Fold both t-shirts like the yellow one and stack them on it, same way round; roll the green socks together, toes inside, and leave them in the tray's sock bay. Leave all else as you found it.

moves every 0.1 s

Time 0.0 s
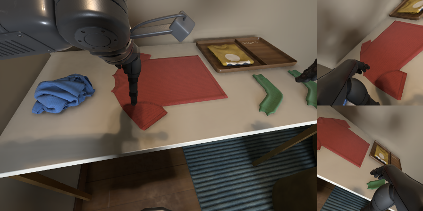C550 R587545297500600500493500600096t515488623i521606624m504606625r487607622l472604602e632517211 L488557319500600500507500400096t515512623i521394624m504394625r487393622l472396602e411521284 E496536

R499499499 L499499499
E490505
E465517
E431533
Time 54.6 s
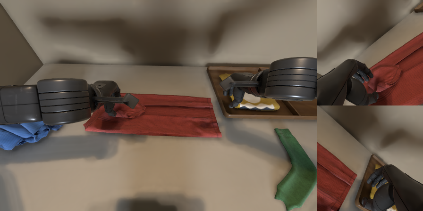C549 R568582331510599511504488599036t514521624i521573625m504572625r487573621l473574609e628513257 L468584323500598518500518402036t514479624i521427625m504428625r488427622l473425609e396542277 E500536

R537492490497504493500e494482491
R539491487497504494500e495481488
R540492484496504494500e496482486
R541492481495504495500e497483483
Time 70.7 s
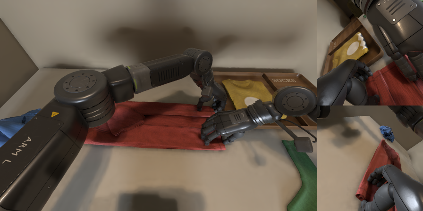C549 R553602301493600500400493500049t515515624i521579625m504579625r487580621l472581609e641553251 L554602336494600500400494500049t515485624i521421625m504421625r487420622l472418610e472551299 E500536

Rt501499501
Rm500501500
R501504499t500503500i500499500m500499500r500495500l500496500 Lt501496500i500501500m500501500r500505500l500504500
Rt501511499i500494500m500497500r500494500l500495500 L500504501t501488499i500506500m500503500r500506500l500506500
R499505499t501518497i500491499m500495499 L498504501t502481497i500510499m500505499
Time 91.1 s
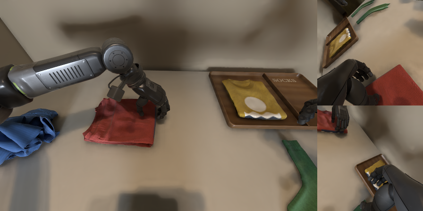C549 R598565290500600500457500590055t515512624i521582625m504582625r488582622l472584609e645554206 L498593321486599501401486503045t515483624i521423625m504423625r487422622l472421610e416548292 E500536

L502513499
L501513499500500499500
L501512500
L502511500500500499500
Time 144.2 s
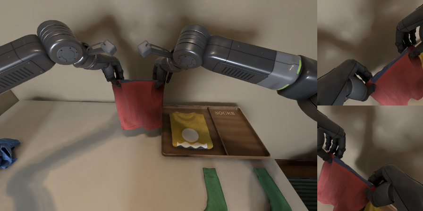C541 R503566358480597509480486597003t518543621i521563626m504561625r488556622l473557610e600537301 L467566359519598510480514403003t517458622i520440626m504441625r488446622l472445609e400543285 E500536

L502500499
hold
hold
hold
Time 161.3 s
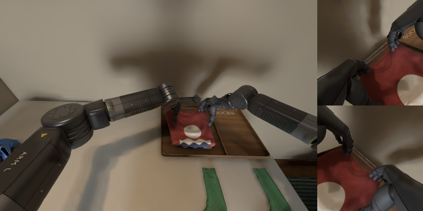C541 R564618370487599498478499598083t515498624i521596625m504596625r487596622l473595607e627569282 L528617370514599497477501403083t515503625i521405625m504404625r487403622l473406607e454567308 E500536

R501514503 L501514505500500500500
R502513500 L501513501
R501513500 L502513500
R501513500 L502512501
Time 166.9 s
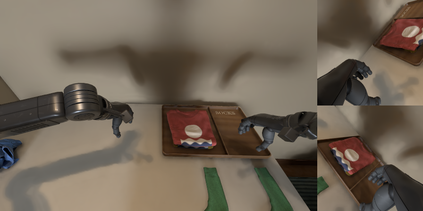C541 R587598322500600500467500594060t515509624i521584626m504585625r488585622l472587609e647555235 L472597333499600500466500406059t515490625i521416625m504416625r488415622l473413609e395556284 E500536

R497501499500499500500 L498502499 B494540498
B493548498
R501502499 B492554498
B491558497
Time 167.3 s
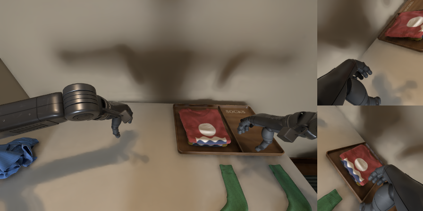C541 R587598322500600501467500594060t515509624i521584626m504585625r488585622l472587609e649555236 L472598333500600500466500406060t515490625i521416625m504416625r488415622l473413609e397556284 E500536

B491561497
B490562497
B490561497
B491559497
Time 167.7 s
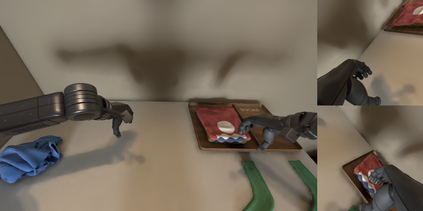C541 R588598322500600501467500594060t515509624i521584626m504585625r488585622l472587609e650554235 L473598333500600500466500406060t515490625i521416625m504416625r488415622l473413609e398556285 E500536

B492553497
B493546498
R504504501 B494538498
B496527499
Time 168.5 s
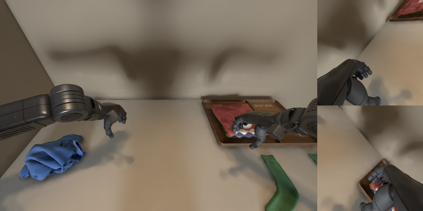C541 R578597322501600500466500594060t515509624i521584626m504585625r488585622l472587609e641554241 L464598334501600500466500406060t515490625i521416625m504416625r488415622l473413609e384556278 E500536

hold
hold
hold
hold
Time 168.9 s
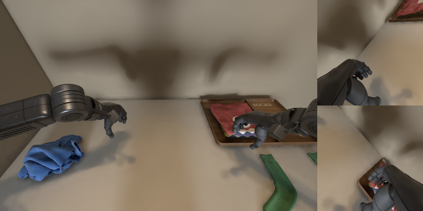C541 R578598322500600500466500594060t515509624i521584626m504585625r488585622l472587609e639554241 L463597334500600500466500406060t515490625i521416625m504416625r488415622l473413609e382556279 E500536

hold
hold
hold
E507503
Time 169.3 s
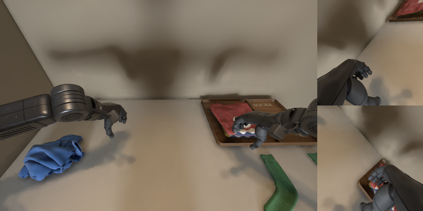C541 R578598322500600500466500594060t515509624i521584626m504585625r488585622l472587609e639554241 L463597334500600500466500406060t515490625i521416625m504416625r488415622l473413609e382556279 E500536

E530512
E561525
E590537
E603543
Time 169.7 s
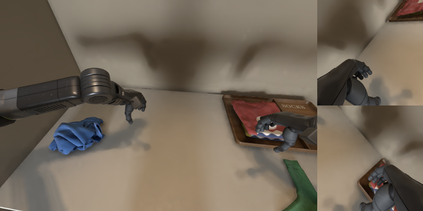C545 R596596306500600500486500599060t515509624i521584626m504585625r488585622l472587609e639553215 L485596340500600500448500415060t515490625i521416625m504416625r488415622l473413609e395554303 E511540

E595540
E567528
hold
hold
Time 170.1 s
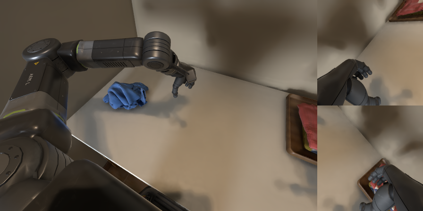C553 R616594274500600500519500598060t515509624i521584626m504585625r488585622l472587609e627550173 L523593342500600500423500437060t515490625i521416625m504416625r488415622l473413609e425552336 E531548

R499499500
hold
hold
hold
L493499505500502500500
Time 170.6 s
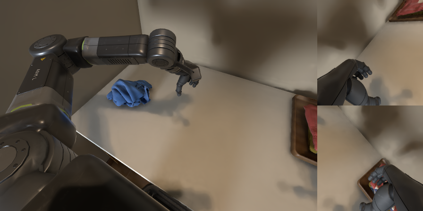C553 R617594272500600500520500598060t515509624i521584626m504585625r488585622l472587609e626550171 L525593341500600500422500438060t515490625i521416625m504416625r488415622l473413609e427552337 E532549

L486499510500504500500
L481498513500505500500
L480498514500505500500
L479498515500506500500
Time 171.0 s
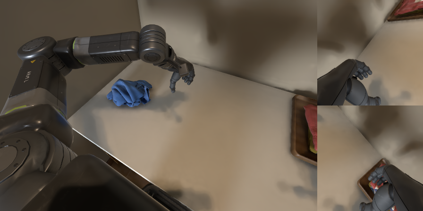C553 R617594272500600500520500598060t515509624i521584626m504585625r488585622l472587609e626550171 L519593346500600500418500443060t515490625i521416625m504416625r488415622l473413609e420552334 E532549

L477498517500507500500
L476498518500507499500
L475498518500507499500
L473498520500508500500
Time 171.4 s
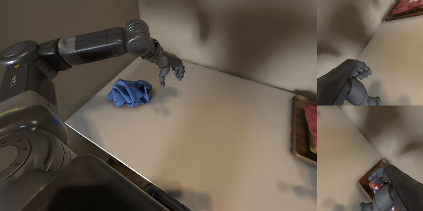C553 R617594272500600500520500598060t515509624i521584626m504585625r488585622l472587609e626550171 L510592353500600500413500451060t515490625i521416625m504416625r488415622l473413609e411552329 E532549

L472498520500509500500
L472498521500509500500
L472498521500508500500
L472498521500508500500
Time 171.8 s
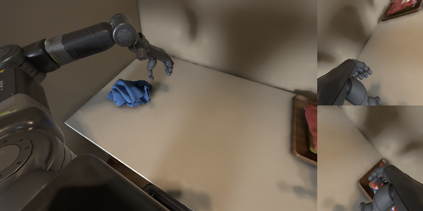C553 R617594272500600500520500598060t515509624i521584626m504585625r488585622l472587609e626550171 L498592362500600500408500462060t515490625i521416625m504416625r488415622l473413609e404552324 E532549

L472498521500508500500
L472498521500509500500
L472498521500509500500
L473498520500508501500
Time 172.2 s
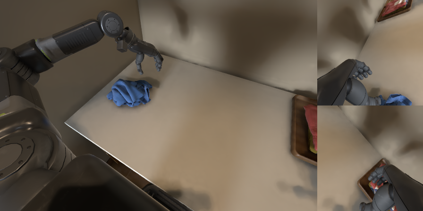C553 R617594272500600500520500598060t515509624i521584626m504585625r488585622l472587609e626550171 L487591370501600500404500473060t515490625i521416625m504416625r488415622l473413609e401552321 E532549

L475498519500508501500e499497499
L476498518500507500500e499497499
L477497518501507500500e500498500
L479498516500506500500
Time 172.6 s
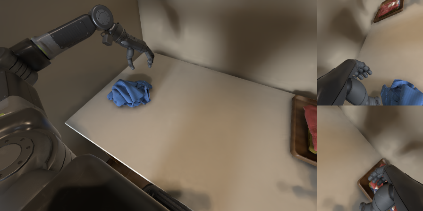C553 R617594272500600500520500598060t515509624i521584626m504585625r488585622l472587609e626550171 L477591378500600500401500483060t515490625i521416625m504416625r488415622l473413609e400551321 E532549

L481498514500506500500
L482499513500506500500
L484499512500505501500
L491499507500503501500
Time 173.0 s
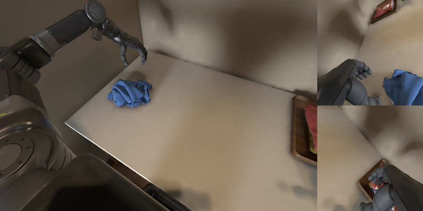C553 R617594272500600500520500598060t515509624i521584626m504585625r488585622l472587609e626550171 L470591383500600500400500491060t515490625i521416625m504416625r488415622l473413609e402551322 E532549

hold
hold
hold
hold
L499498500
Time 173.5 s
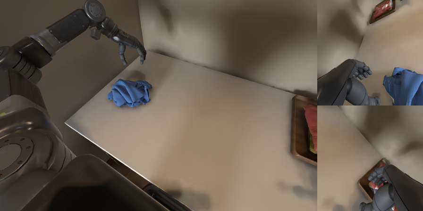C553 R617594272500600500520500598060t515509624i521584626m504585625r488585622l472587609e626550171 L469590384500600500400500492060t515490625i521416625m504416625r488415622l473413609e402551322 E532549

L498497500
hold
hold
hold
L502500496500498500500t500501500r500502500l500501500
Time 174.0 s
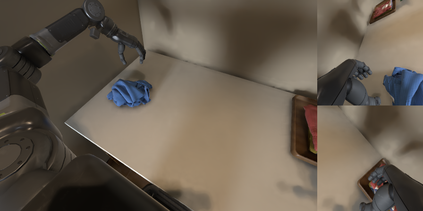C553 R617594272500600500520500598060t515509624i521584626m504585625r488585622l472587609e626550171 L469590384500600500400500492060t515490625i521416625m504416625r488415622l473413609e402551322 E532549

L503501493500496500500t500496500i500503500m500502500r500503500l500503500
L505503491500495500500t500500499i500502500r500502500l500502500
L506504491500494499500t500499500m500501500r500503500l500503500
L506505490500493500500t500490499i500506500m500504500
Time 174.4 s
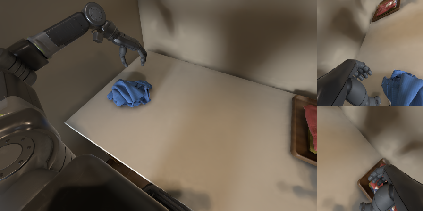C553 R617594272500600500520500598060t515509624i521584626m504585625r488585622l472587609e626550171 L471592381500600500401500484056t515489625i521418625m504417625r488418622l473417609e400551320 E532549

L506505490500493500500t500495500i500504500m500505500r500504500l500503500
L507506489500492500500t500495500m500502500
L508508489500492500500t499500500i500502500m500502500
L508509489500492500500t500497500i500503500r500502500l500502500
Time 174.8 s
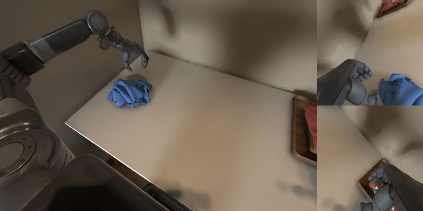C553 R617594272500600500520500598060t515509624i521584626m504585625r488585622l472587609e626550171 L474595377500600500404500474046t515483624i521422626m504421625r488421622l473419609e397551318 E532549

L508509489500492500500t500491498i500506499m500503499r500503500l500504500
L508510489500492500500t500499500i500501500m500501500l500503500
L508511489500492500500t500494499i500504499m500503499r500503500l500503500
L508511490500492500500t500503501i500500501m500502500
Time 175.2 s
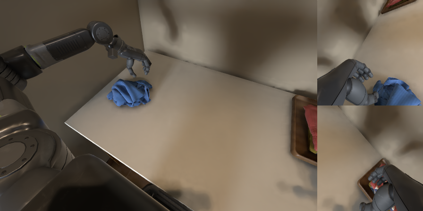C553 R617594272500600500520500598060t515509624i521584626m504585625r488585622l472587609e626550171 L476599373500600500407500464038t515478624i521426625m504423625r488424622l473422609e395552316 E532549

L507511491500492500500t500499500i500501500m500501500r500502500l500502500
L507511492500493500500t500493499i500504500m500502500
L506512492500494500500t500501500i500501500m500500501r500502500l500501500
L506511493500494500500t500497500i500503500m500501500l500501500
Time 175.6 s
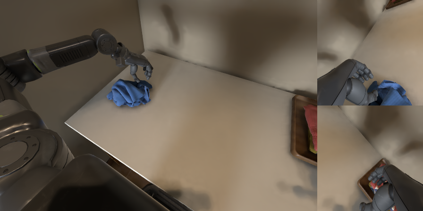C553 R617594272500600500520500598060t515509624i521584626m504585625r488585622l472587609e626550171 L479603370500600500411500455032t515474623i521429625m504425625r488426622l473424609e394552315 E532549

L505510494500495500500t500504501i500499500m500502500
L504505497500497500500i500499500
L502502499
Lt500502500
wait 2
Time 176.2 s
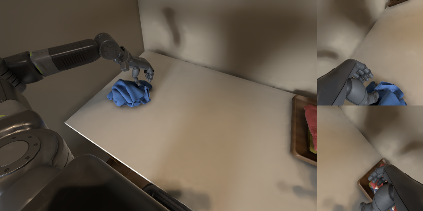C553 R617594272500600500520500598060t515509624i521584626m504585625r488585622l472587609e626550171 L481606368500600500413500451036t515479624i521428625m504427625r488427622l473425609e394552315 E532549

L501502499500499500500
L503505500500498500500
L505508500500497500500
L505510500501497500500
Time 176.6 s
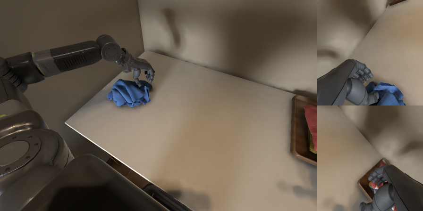C553 R617594272500600500520500598060t515509624i521584626m504585625r488585622l472587609e626550171 L482608368500600500414500449036t515479624i521428625m504427625r488427622l473425609e395553316 E532549

L504511499501497500500
L503511499
L502512500
L501512500
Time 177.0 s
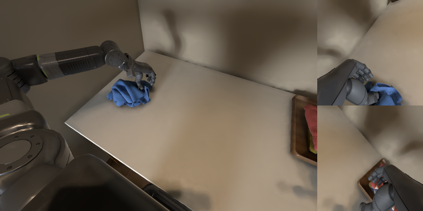C553 R617594272500600500520500598060t515509624i521584626m504585625r488585622l472587609e626550171 L483613368500600500416500446036t515479624i521428625m504427625r488427622l473425609e396554316 E532549

L500512500
L499511500
L499510499
L500508499
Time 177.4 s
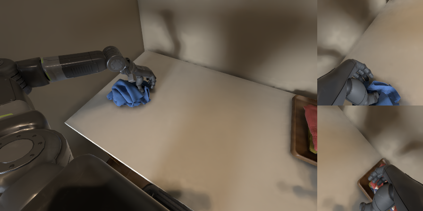C553 R617594272500600500520500598060t515509624i521584626m504585625r488585622l472587609e626550171 L483618368500600500416500446036t515479624i521428625m504427625r488427622l473425609e396555317 E532549

hold
L500501500
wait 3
Lt500499500r499504500l500504500
Lt501493499i500504500m500501500r499505500l500506500
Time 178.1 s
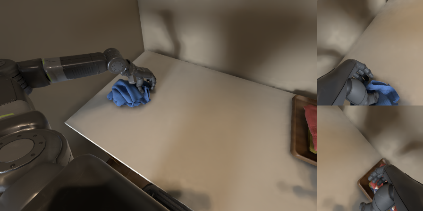C553 R617594272500600500520500598060t515509624i521584626m504585625r488585622l472587609e626550171 L483619368500600500416500446036t515479624i521428625m504427625r488428622l473426609e396555317 E532549

Lt500498500i500502500m500502500r500502500l500501500
Lt500495500i500502500m500501500r500503500l500503500
Lt501487497i500507498m500504499r500503500l500503500
Lt500499500i500501500m500501500r500501500l500501500
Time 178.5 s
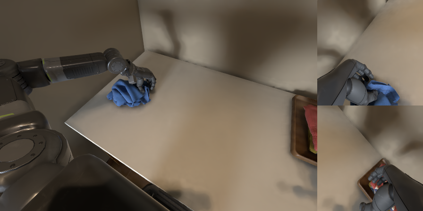C553 R617594272500600500520500598060t515509624i521584626m504585625r488585622l472587609e626550171 L483619368500600500416500446025t515471624i521432625m504429625r487433622l472431609e396555317 E532549

Lt500495499i500504500m500503500r500503500l500503500
Lt499505502i500499501m500501501r500499500l500500499
Lt500500501i500501500m500501500r500502500l500503500
Lt501490498i500505499m500503500r500503500l500503500
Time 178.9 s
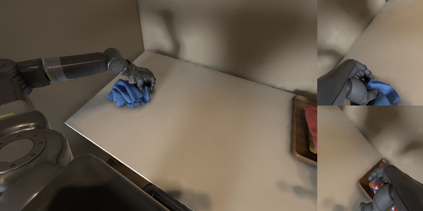C553 R617594272500600500520500598060t515509624i521584626m504585625r488585622l472587609e626550171 L483619368500600500416500446022t515470624i521434625m504432625r487434622l472433609e396555317 E532549

Lt500499500i500503500m500505500r500502500l500502500
Lt500498499i500501500m500501500r500503500l500503500
Lt500492498i500504499m500503499r500503500l500503500
Lt500501500i500500501m500501500r500502500l500501500
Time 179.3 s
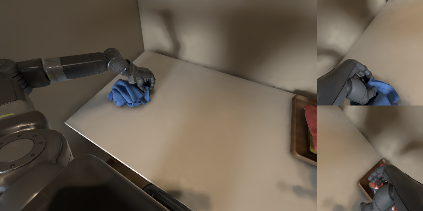C553 R617594272500600500520500598060t515509624i521584626m504585625r488585622l472587609e626550171 L483619368500600500416500446013t516465623i521438625m504435625r487438622l472436609e396555317 E532549

Lt500497499i500503499m500502499r500503500l500502500
Lt499505502i500501501m500503501r500501500l500501500
Lt500498500i500502499m500501500r500502500l500503500
Lt501489496i500506498m500502499r500502500
Lt502478492i499511496m500505498r500503500l500503500
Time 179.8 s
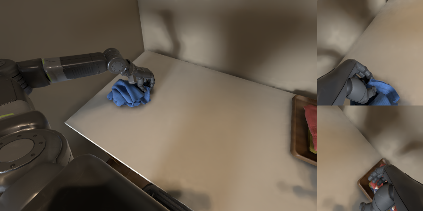C553 R617594272500600500520500598060t515509624i521584626m504585625r488585622l472587609e626550171 L483619368500600500416500446006t516461622i521442624m504438624r487441622l472439609e396555317 E532549

Lt502484494i500508497
Lt502487495i500508497
Lt502487494i500510496m500502499r500501500l500501500
Li499511496m500502499r500502500l500501500
Lt502487494
Lm500502500l500501500
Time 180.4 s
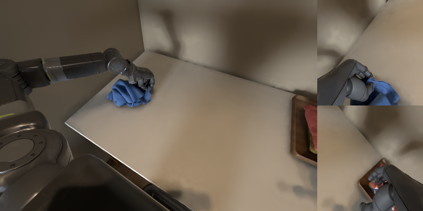C553 R617594272500600500520500598060t515509624i521584626m504585625r488585622l472587609e626550171 L483619368500600500416500446000t515454620i521442624m504443623r487445622l472443609e396555317 E532549

Li499512496
Lm501503499l500501500
Lt502487494r500501500l500501500
Lt502486494i499512496l500501500
Lm500503499
Li499513496l500501500
Lm500504499r500501500
Lt503485493l500501500
Li498514495r500501500l500501500
Lr500501500
L500494499t503484493m500504499l500501500
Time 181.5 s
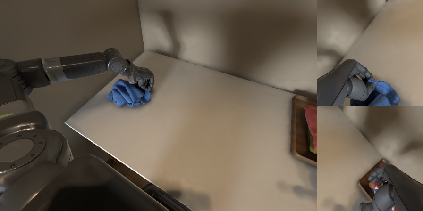C553 R617594272500600500520500598060t515509624i521584626m504585625r488585622l472587609e626550171 L483619368500600500416500446000t515455621i520443625m504444624r487447622l472445609e396555317 E532549

L500488499r500501500
L501482498
L503481497t503483492i500515494m500505498r500501500l500501500
L504479496
